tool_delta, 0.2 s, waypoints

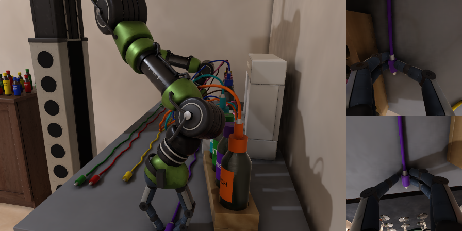R -10 378 466, 4 99 -11, 97 -6 -22, 22, tips 0 -20 145, 12 19 147, -12 19 146. L 153 388 1279, 29 96 4, -94 27 21, 8, tips 0 -12 133, 12 -36 147, -12 -37 147. Base. Camera 396, 0 29 96, 100 0 0

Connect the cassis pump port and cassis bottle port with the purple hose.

R501499503499500500501t500498501i500500500m500500500 L500500500500499500492t500496497i500509499m500508499 B500500500
